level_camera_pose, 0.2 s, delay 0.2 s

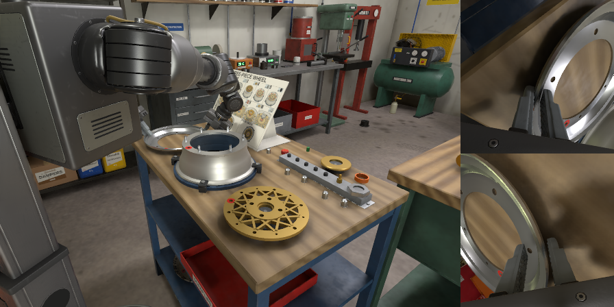R -110 452 1110, -57 82 10, 81 57 -14, 28. L -373 454 1158, 57 81 -11, 80 -58 -14, 10. Base. Camera 477, 0 43 90, 100 1 0
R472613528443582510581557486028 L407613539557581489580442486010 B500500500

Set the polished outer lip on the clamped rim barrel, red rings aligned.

R473614528443582510581557486000 L407614539556582489581443485000
